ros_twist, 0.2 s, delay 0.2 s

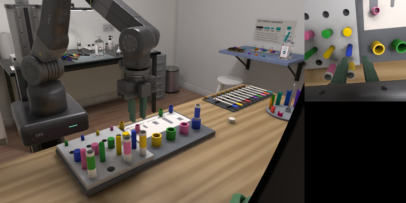R 501 167 142, 0 0 -100, -6 100 0, 27. Camera 1061 -174 464, -75 53 -39, 57 82 1

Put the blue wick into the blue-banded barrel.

twist: {linear: {x: 0.001, y: -0.006, z: -0.061}, angular: {x: 0.00, y: 0.00, z: 0.00}}
gripper: {position: 0.027}
